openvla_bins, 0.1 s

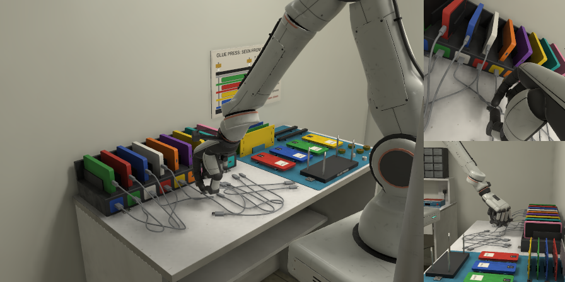R -18 150 1164, -5 97 24, -42 -24 87, 0, tips 22 54 154, 27 80 157, 9 64 89, -15 61 79, -32 60 72. Base. Camera 572, -2 -94 -34

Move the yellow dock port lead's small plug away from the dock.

130 126 119 129 116 126 0 128 128 128 128 128 128 128 128 128 128 128 128 128 128 128 128 128 128
